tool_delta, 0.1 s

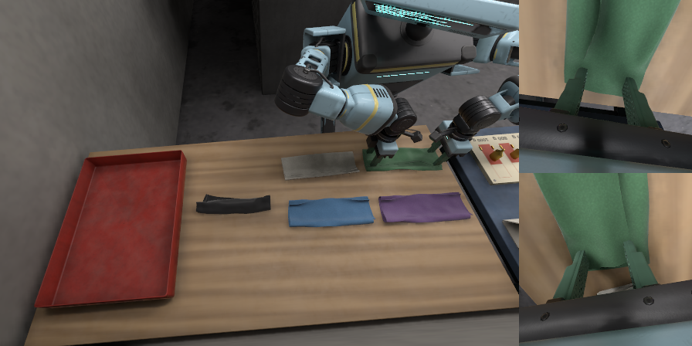R 368 732 486, 0 100 0, 0 0 -100, 44. L 583 732 484, -1 100 0, -1 0 100, 44. Base. Camera 1597, -3 86 51, 100 4 0

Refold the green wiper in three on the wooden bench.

R500500503500500500497 L500500502500500500497 B500500500
